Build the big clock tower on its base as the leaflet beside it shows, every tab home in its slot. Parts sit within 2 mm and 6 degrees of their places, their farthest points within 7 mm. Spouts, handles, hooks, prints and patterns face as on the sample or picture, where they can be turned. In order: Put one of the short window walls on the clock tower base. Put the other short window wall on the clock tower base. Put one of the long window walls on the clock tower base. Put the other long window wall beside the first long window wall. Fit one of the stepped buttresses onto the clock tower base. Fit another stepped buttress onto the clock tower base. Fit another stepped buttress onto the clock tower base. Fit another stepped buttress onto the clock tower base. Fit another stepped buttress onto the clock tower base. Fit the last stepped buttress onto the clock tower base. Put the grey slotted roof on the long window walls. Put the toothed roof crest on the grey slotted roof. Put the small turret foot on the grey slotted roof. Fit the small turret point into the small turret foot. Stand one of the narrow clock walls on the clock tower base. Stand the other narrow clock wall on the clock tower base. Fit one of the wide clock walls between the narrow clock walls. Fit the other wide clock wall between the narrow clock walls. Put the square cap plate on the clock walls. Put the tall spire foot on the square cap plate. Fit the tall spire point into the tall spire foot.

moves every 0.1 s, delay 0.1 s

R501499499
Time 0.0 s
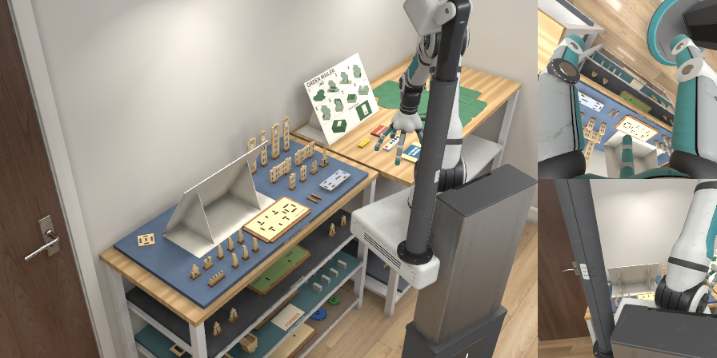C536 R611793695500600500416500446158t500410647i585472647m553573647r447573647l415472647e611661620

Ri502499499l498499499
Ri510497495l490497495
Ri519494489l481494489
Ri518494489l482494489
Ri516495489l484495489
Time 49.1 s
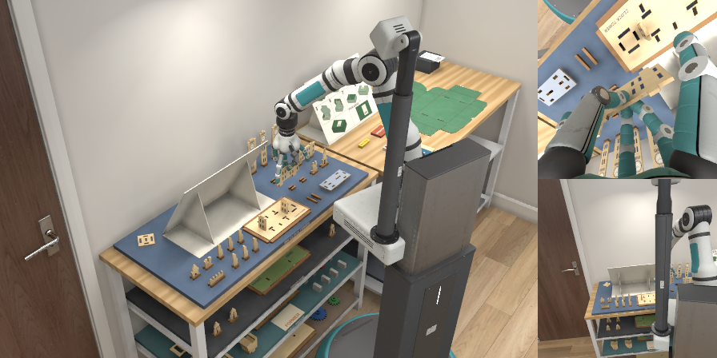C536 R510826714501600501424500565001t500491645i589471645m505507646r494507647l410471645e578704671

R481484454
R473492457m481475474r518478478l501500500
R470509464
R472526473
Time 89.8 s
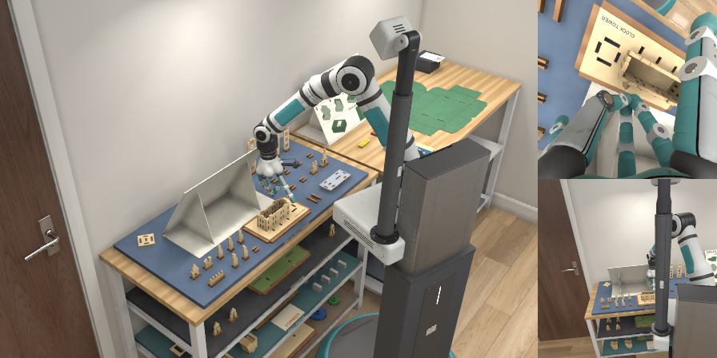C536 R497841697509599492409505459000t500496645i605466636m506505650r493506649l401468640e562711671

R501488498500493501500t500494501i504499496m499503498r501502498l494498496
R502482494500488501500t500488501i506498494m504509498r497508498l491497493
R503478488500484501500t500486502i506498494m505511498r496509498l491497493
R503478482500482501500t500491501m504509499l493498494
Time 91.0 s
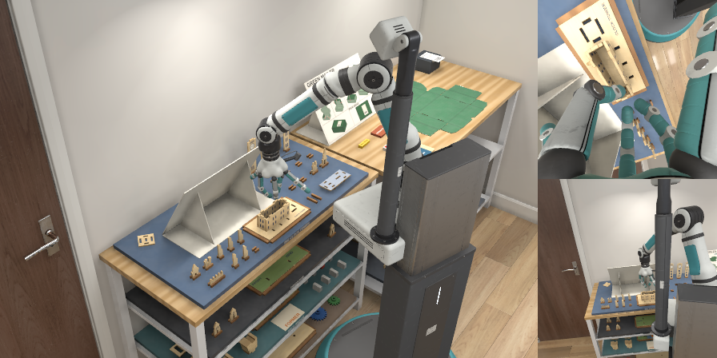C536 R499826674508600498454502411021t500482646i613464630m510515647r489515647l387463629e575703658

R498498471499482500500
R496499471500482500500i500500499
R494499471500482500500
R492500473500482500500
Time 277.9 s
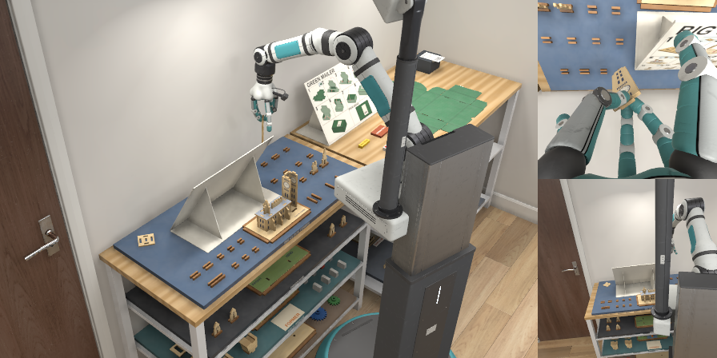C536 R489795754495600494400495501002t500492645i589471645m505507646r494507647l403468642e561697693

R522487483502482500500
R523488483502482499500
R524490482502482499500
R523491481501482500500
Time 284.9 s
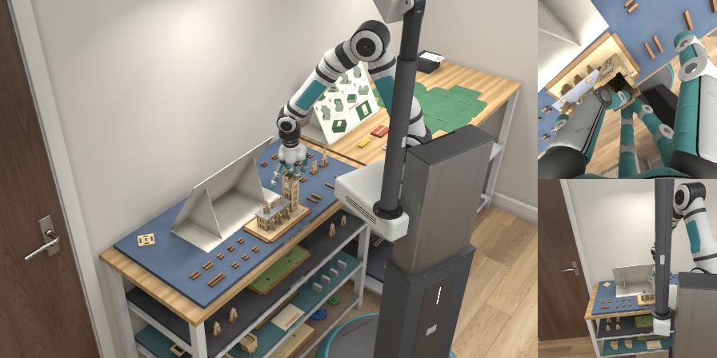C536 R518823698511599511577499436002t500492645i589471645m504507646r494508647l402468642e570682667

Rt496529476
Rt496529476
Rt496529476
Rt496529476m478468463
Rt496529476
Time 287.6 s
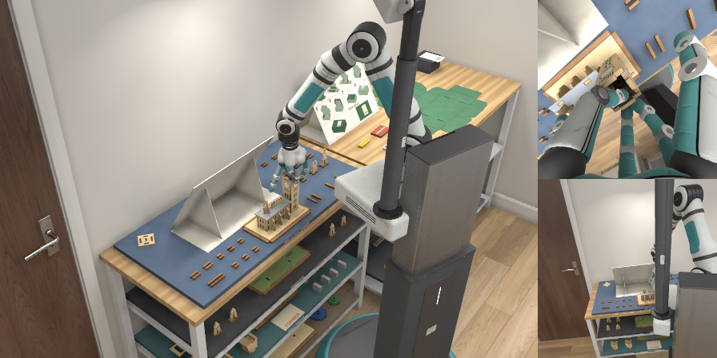C536 R518826698512599510577497436008t500489646i589471645m507510646r492510648l402468641e567683668

Rt500499501i510497495m501502501r499502500l494498495
Rt500499501i513496492m501501501l489496491
Rt500499501i513496492l489497491
Ri512496491l490497492
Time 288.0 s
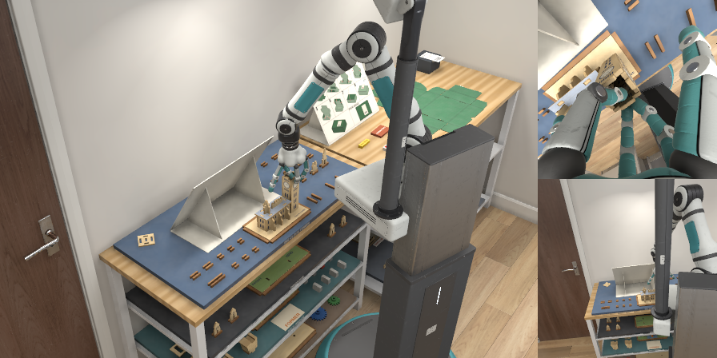C536 R518826698512599510577497436013t500486646i597469641m508512646r491512647l398467638e567683668

Ri509497493m501500500
Ri507497495
R502493500i504498497l498499498
R502483500i503499497
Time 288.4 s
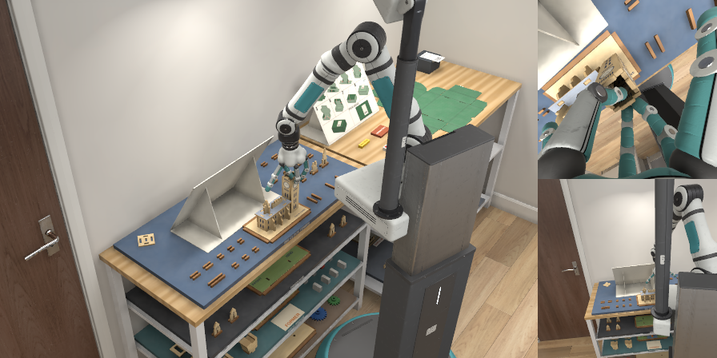C536 R518826698512599510577497436014t500486646i609465632m509512647r491512647l388464630e567683668

R502477500
R501476499i503499497
R501482499
R501492500i504499496
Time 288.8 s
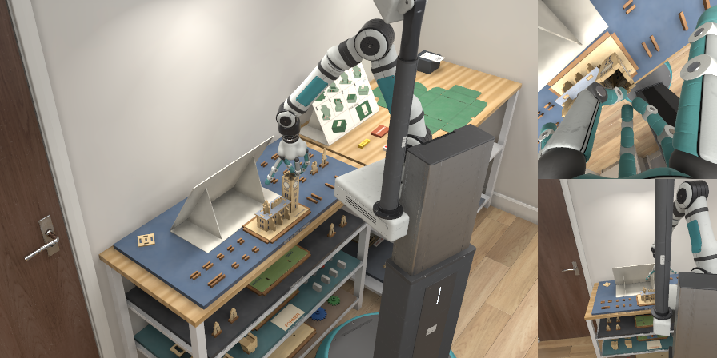C536 R518817698512599511577498436014t500486646i609464633m509512647r491512647l388463629e573680665

Ri504499496
hold
Ri502499498
Ri502499498
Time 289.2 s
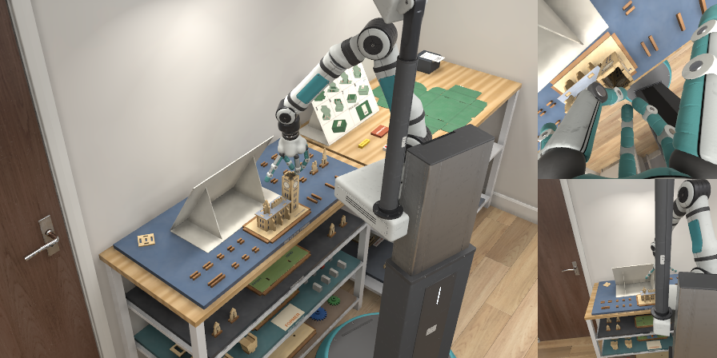C536 R518816698512599510577497436014t500486646i611464631m509512647r491512647l387463629e575679665

Ri503499497
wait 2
Rt500496501m502503500r499502500
Rt500492501m504506500r496505500
Rt500490500m506508500r495508500
Rt500489500m507510500r493509500
Rt500489500m507510500r493510500
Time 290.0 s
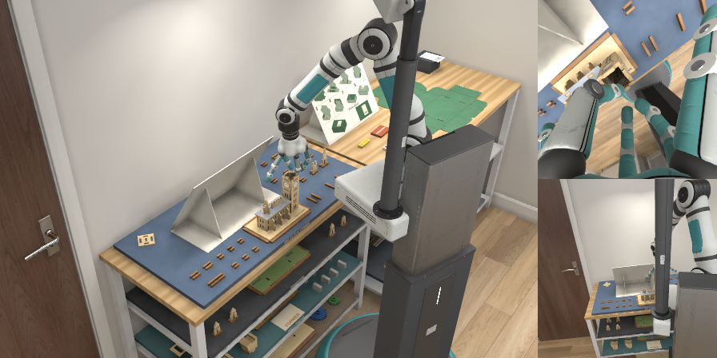C536 R518816698512599510577497436026t500478647i611464631m512516646r488516647l387463629e575679665

Rt500489500m507510500r493510500
Rt500489500m507510500r493510500
Rt500491500m506508500r494508500
hold
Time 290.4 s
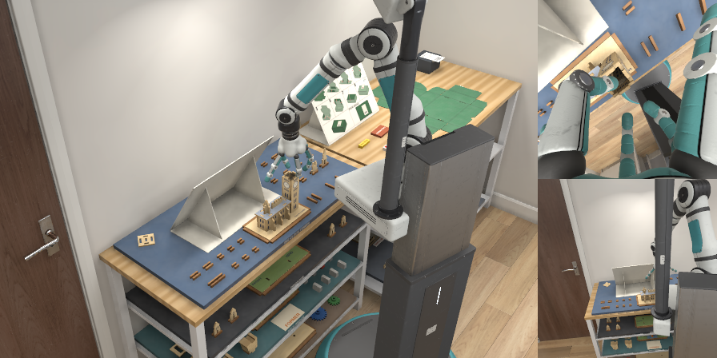C536 R518816698512599510577497436054t500465647i611464631m520528646r480528647l387463629e575679665

hold
hold
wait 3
B500501500
B498505500
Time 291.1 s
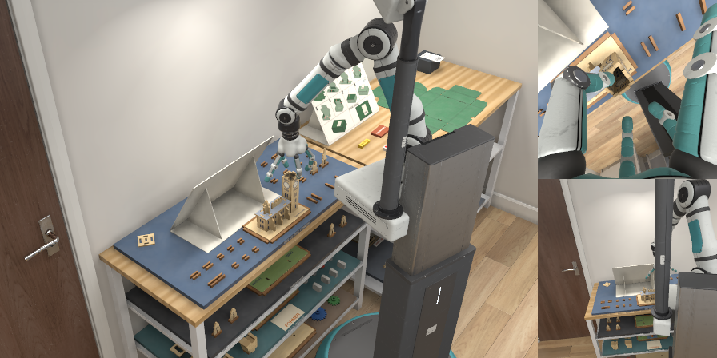C536 R518816698512599510577497436066t500459647i612464630m524533646r476533647l387463629e575679665

B496511500
B494518500
B493523500
B491528500
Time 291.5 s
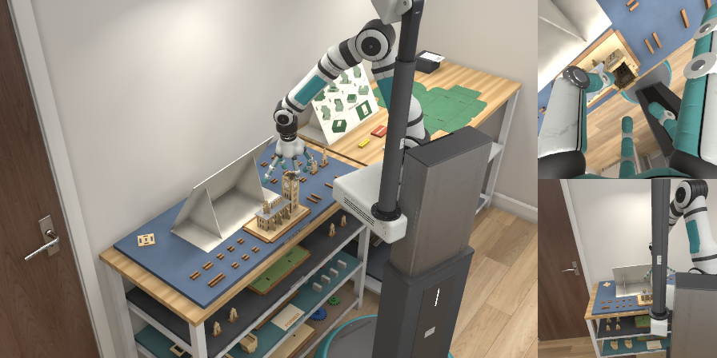C536 R515816694512599510577497436066t500459647i612464630m524533646r476533647l387463629e572679661

B489533500
B488537500
B487541500
B486544500
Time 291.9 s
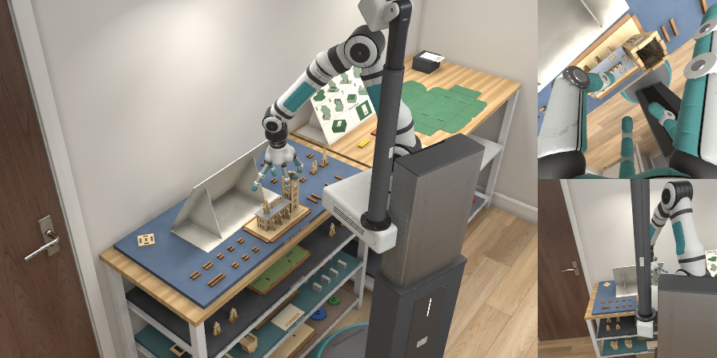C536 R505816683512599510577497436066t500459647i612464630m524533646r476533647l387463629e562679649

B485547500
B484549500
B484550499
B483551499
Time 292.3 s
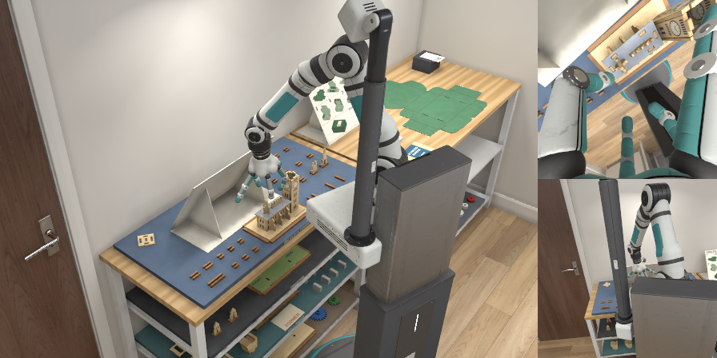C536 R491816666512599510577497436066t500459647i612464630m524533646r476533647l387463629e548679633

B483551500
B484551500
B484550500
B485548500
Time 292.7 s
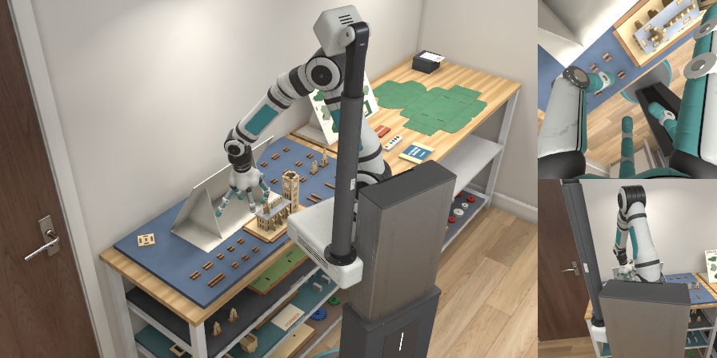C536 R476816647512599510576497436066t500459647i612464630m524533646r476533647l387463629e533679614

B485545500
B486541500
B488538500
B489534500
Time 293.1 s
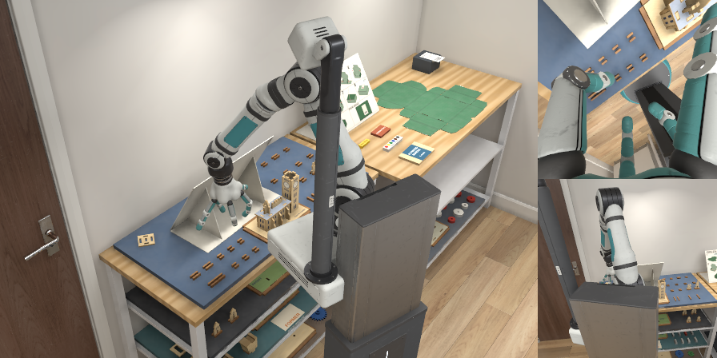C536 R462816631512599510576497436066t500459647i612464630m524533646r476533647l387463629e520679598

B491529500
B492524500
B494519500
B496513500
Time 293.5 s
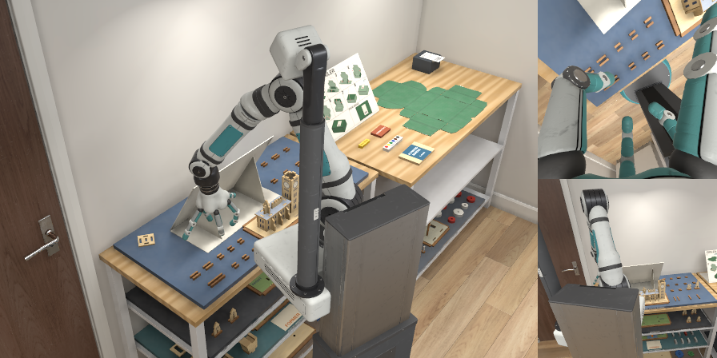C536 R453816620512599511576497436066t500459647i612464630m524533646r476533647l387463629e511679587

B498507500
hold
hold
hold
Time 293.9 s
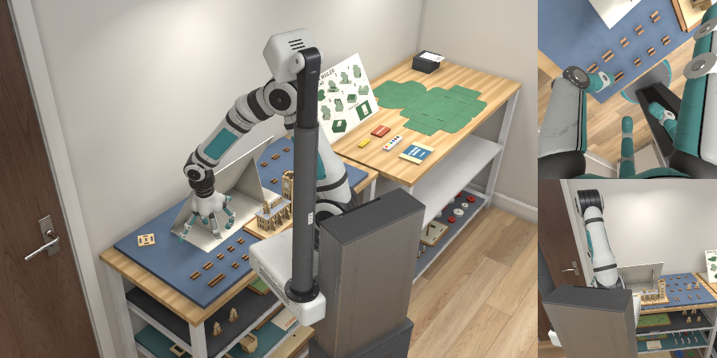C536 R451816617512599510576497436066t500459647i612464630m524533646r476533647l387463629e508679584

hold
hold
hold
hold
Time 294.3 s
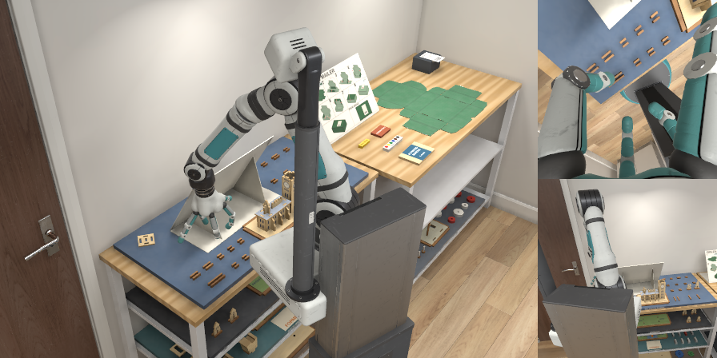C536 R451816617512599510576497436066t500459647i612464630m524533646r476533647l387463629e508679584

R504493496500504501500
R506487491501509502500
R511489481501513502500
R514497473501516502500
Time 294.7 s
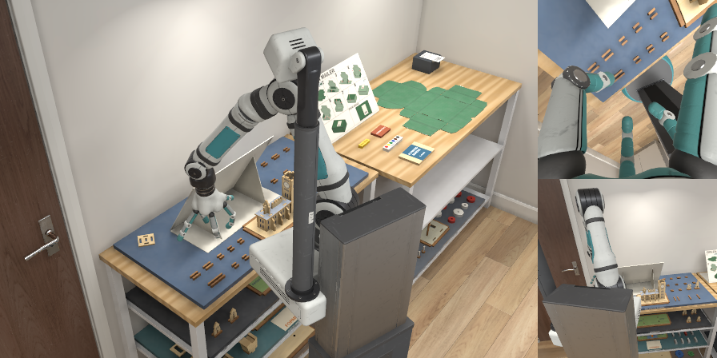C536 R452813616512599510572499431066t500459647i612464630m524533646r476533647l387463629e511678582

R511507471501517502500
R505515474501518503500
R493520485501518503500
R483523497500517503500
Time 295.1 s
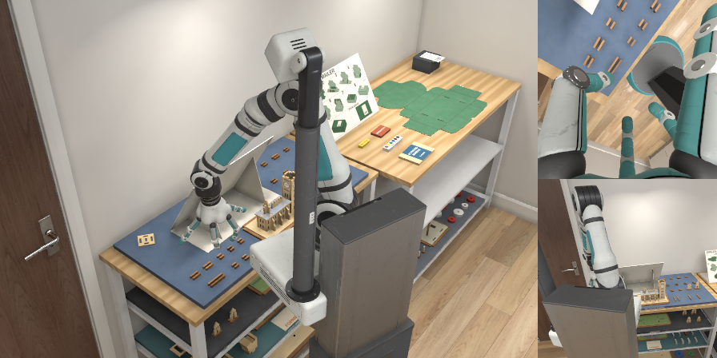C536 R456816604510599509552503414066t500459647i612464630m524533646r476533647l387463629e514677579

R477522507500517502500
R476518513501518502500
R475514516501518503500
R475513518501517503500
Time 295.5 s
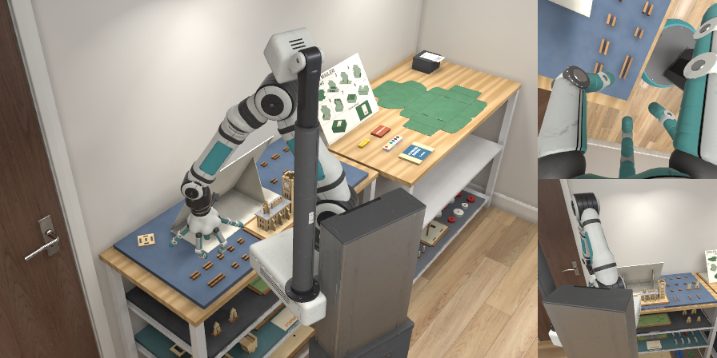C536 R446825605510599508526505404066t500459647i612464630m524533646r476533647l387463629e500682582

R475512519501517503500
R475511519501518503500
R476510520500518503500
R476510520500517503500
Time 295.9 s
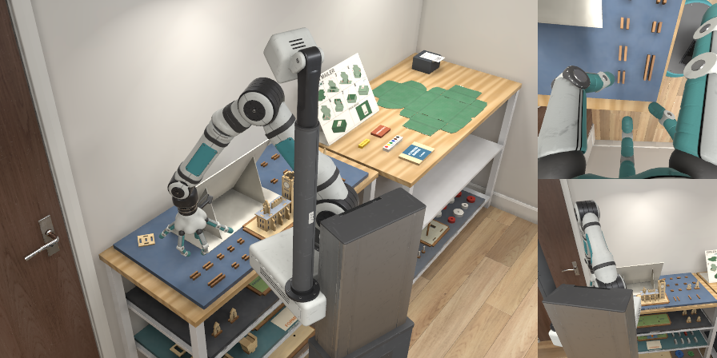C536 R434831613508599506499507400066t500459647i612464630m524533646r476533647l387463629e490689588

R476509520501517502500
R476509520501517502500
R476509521501517503500
R477508521501518503500
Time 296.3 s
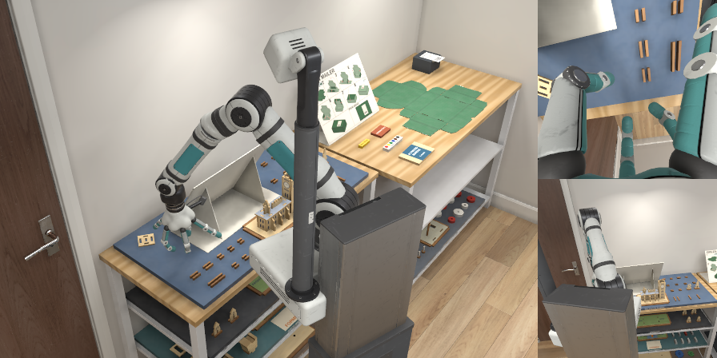C536 R423836622507600505472506404066t500459647i612464630m524533646r476533647l387463629e482698594

R477508522500518502500
R476509522500517502500
R476509521500517502500
R477508521500518502500
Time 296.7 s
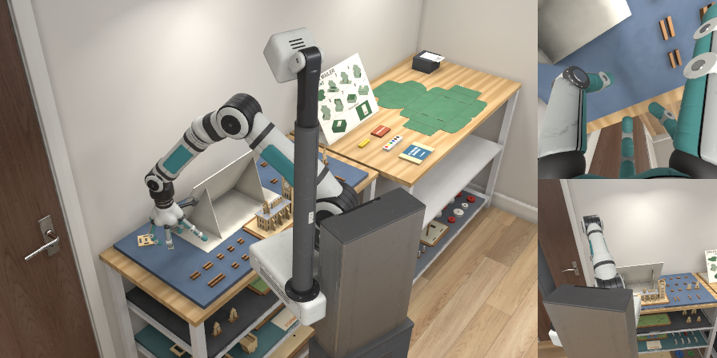C536 R411840632505600503447506415066t500459647i612464630m524533646r476533647l387463629e476707600

R477508522500518502500
R477509522500517502500
R477510522501517502500
R477510521501518502500
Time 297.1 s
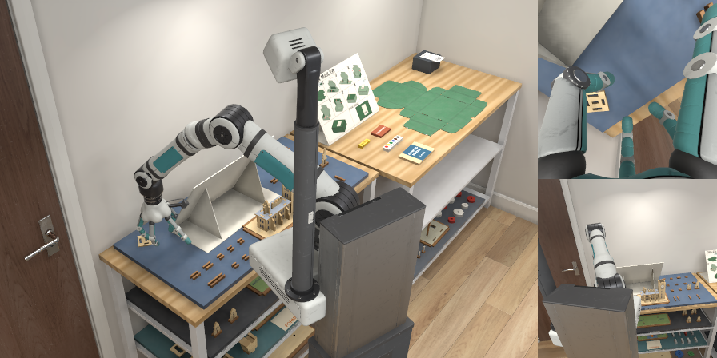C536 R400845642504600502426504433066t500459647i612464630m524533646r476533647l387463629e470718605

R477510521500518502500
R478511521499518502500
R479513520500517502500
R481515519500516502500
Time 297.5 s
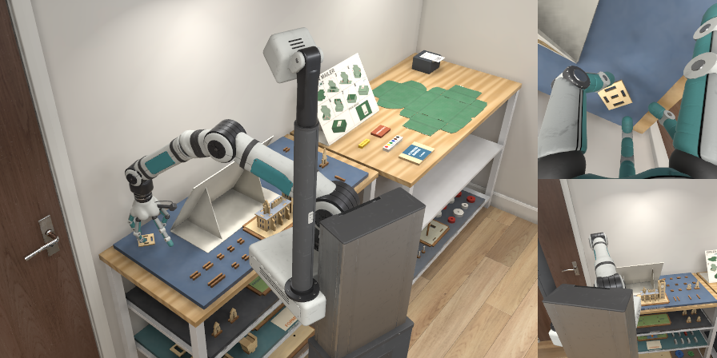C536 R389850651502600501410502456066t500459647i612464630m524533646r476533647l387463629e465734610

R487515513500513502500
R494513507500509501500
R498507502500504501500
hold
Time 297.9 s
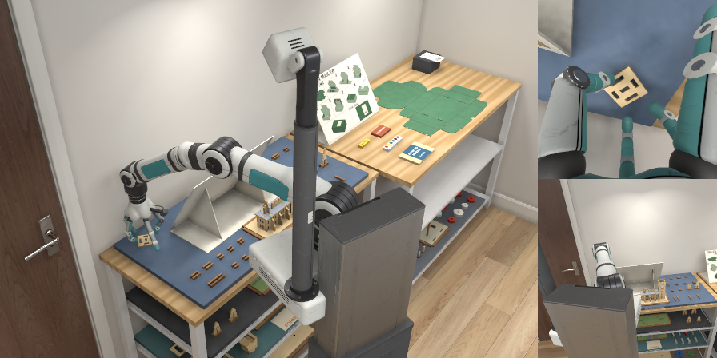C536 R382857658501600500403501475066t500459647i612464630m524533646r476533647l387463629e463749613

hold
hold
hold
R501509501
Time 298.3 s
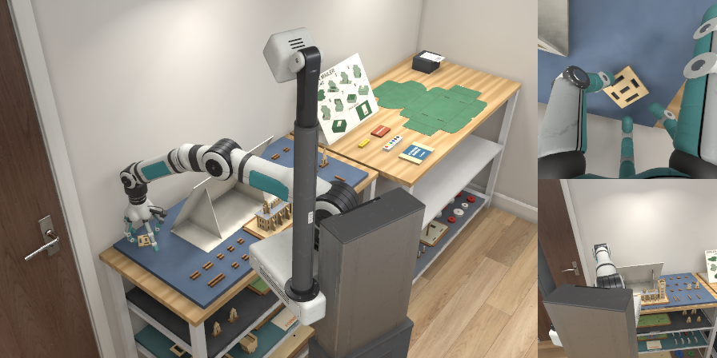C536 R382858658500600500403500476066t500459647i612464630m524533646r476533647l387463629e463749613

R501518501t500502500i501500499m499499500r501498500
R502513500500499500500t500506500m497497500r503496500
R501502500
Rt500503500m497497500r503496500
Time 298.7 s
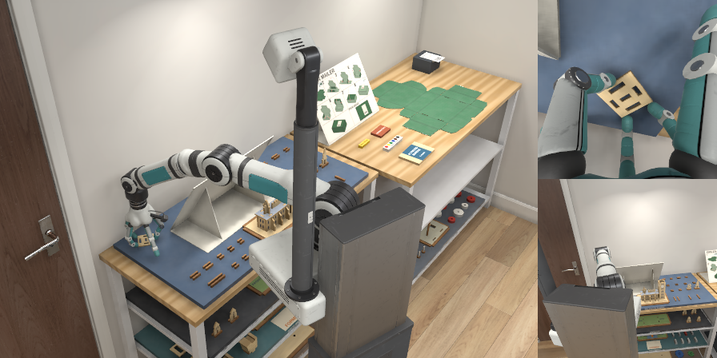C536 R382863658501600500403500475061t500462647i611464631m523531646r477531647l387463629e462754614

Rt500499500m498496501r500501500
Rt500502499m501500500r501499499
Rt500507498m499498499r503496499l501501501
Rt500508497i499500500m498497498r503495498l504502504
Ri498500501l505502505
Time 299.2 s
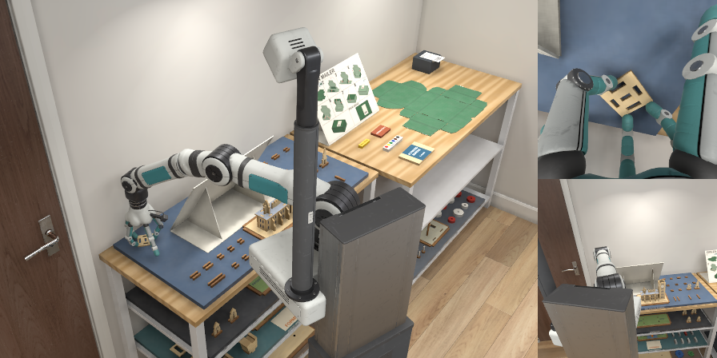C536 R382863658500600500403500475055t500466646i610464632m521530646r480529646l388464630e462755614

Rt500504499i498500502m498496499r503496499l506502505
Rt500504499m498496499r503495499l506502504
Rt500505499i500501500m497495499l504501503
Rt500506498i498501502m497495498r503494498l506502504
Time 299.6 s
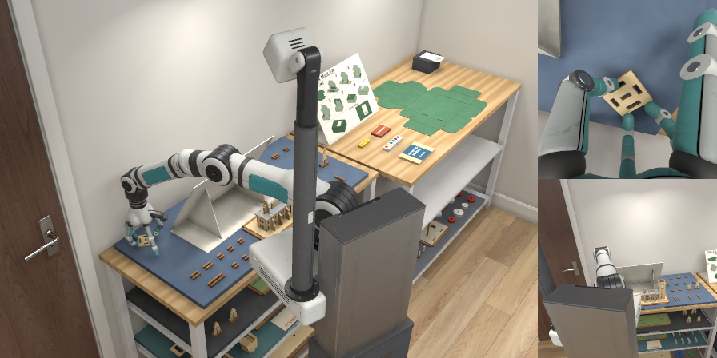C536 R382862658500600500403500475051t500468645i607465635m520529646r481528646l396466636e462755614

Rt500507498i497501503m497494498l506502504
R502496499t500508497i495501503r503493497l506502504
R502490500500501501500t500509497i497501502m497493498r503492497l506502504
R502475500500504501500t500510496i498501501m497493497r504492497l506502504
R504461500500508500500i501500499r503492497l507502504
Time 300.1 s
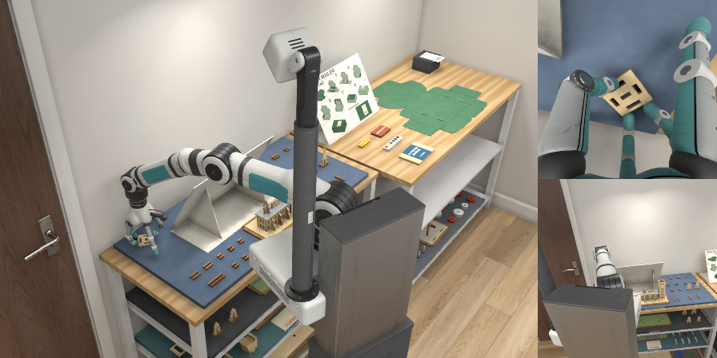C536 R382861658500600500403500476050t500468646i600467640m518528646r482528646l402468640e462752614

R506451501500511500500
R510448502500512500500
R514447504500513500500i503499498l503501501
R517448505500513500500
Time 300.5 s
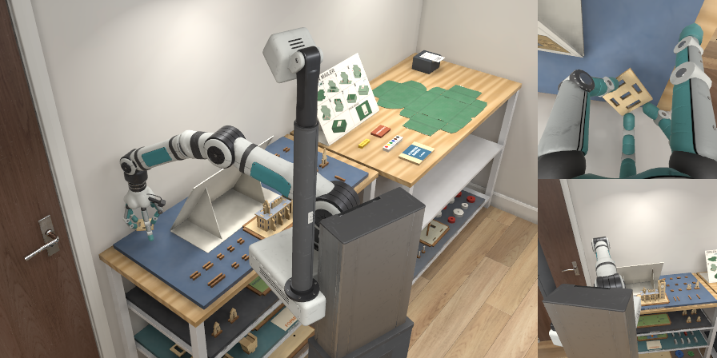C536 R384842659500600500400500491049t500468646i596469643m517528645r483528646l409470644e466736613

R522450507500513500500
R527453508500512499500
R531456509500512499500
R535459511500513500500
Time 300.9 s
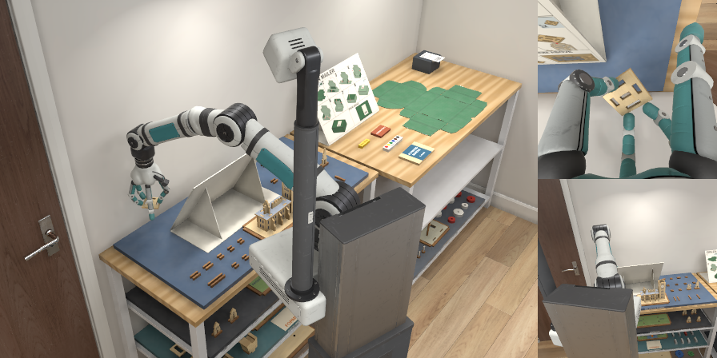C536 R393820662500600501401500511049t500468646i597469642m517528645r483528646l411471645e474718612

R539464512499513500500
R542468513499512500500
R544472514500512499500
R546475515500512499500
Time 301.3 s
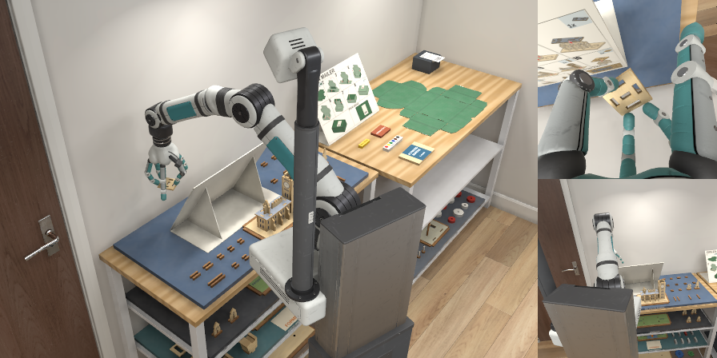C536 R410804667499600500405499530049t500468646i597469642m517528645r483528646l411471645e486703611

R548479515500512500500
R549482515500513500500
R550485516500513499500
R551488516500512499500
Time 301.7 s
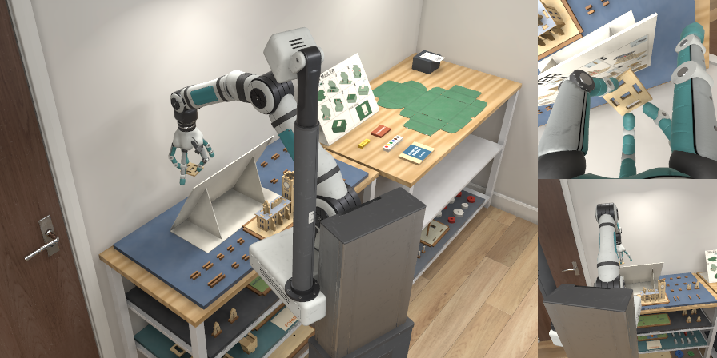C536 R430794675499600501412499548049t500468646i597468642m517528645r483528646l411471645e499692609

R551490516500512499500
R551491516500511500500
R551493516500506500500
R552494517500502499500
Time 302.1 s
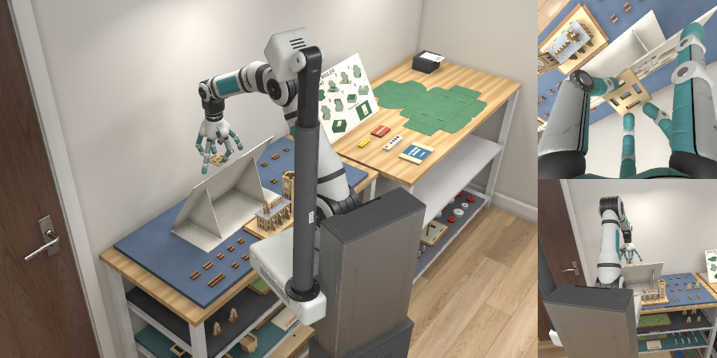C536 R452790682500600501422499563049t500468646i597468642m517528645r483528646l411471645e510686608

R552496517
R551498516
R551501516500500500500
R552504516
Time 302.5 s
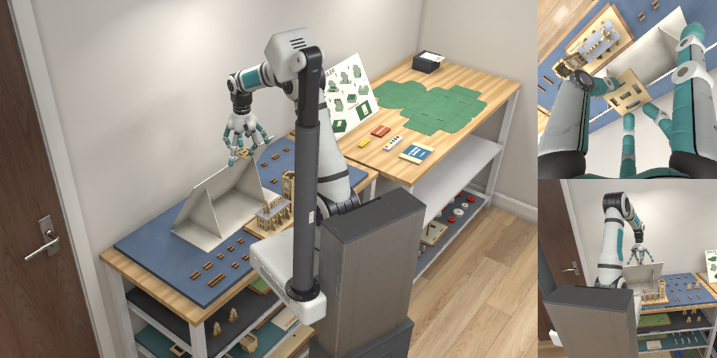C536 R475789690500600500423500564049t500468646i597468642m517528645r483528646l411471645e519683608

R551509516
R549514515
R545522514
R540529513
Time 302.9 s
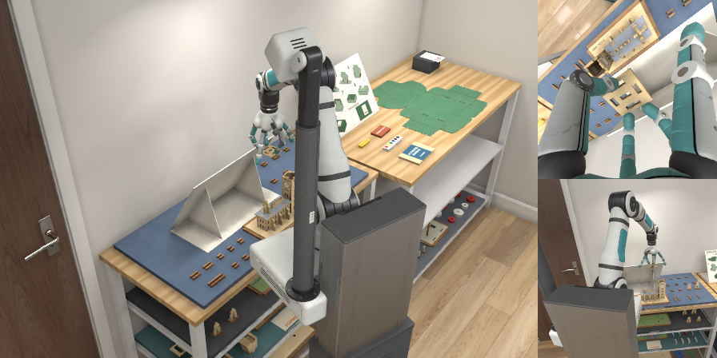C536 R497793697500600500423500564049t500468646i597468642m517528645r483528646l411471645e526683611

R531537510
R522542506
R513538502
R505528500
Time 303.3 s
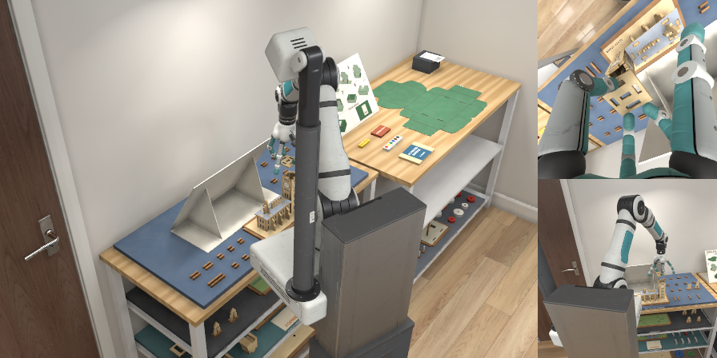C536 R511809702500600500423500564049t500468646i597468642m517528645r483528646l411471645e529688620

R501514499
hold
hold
hold
